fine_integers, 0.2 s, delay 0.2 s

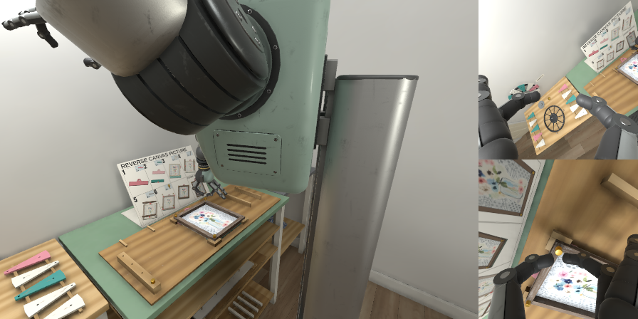R 438 -512 62, 1 -1 -100, -98 -18 0, 11, tips 0 -15 129, 23 102 129, 0 13 131, -23 102 129. L 499 12 666, 68 -34 -65, -73 -45 -52, 53, tips 0 36 132, 23 -103 129, 0 -34 134, -23 -102 129. Base. Camera -32 434 611, 28 -91 -32, -95 -30 2
43778,-51164,6177,24113,-20119,134,1100,0,-1523,12904,2303,10209,12949,0,1348,13054,-2303,10240,12942,49859,1195,66608,-22525,15779,-12560,5300,0,3620,13209,2303,-10280,12878,0,-3450,13424,-2303,-10220,12934,0,0,0

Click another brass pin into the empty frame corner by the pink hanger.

43769,-51169,6176,24111,-20121,132,0,0,-977,12929,2303,10262,12893,0,579,13061,-2303,10166,12998,49850,1212,66617,-22524,15774,-12576,5334,0,3634,13201,2303,-10228,12955,0,-3486,13443,-2303,-10213,12941,3,18,2
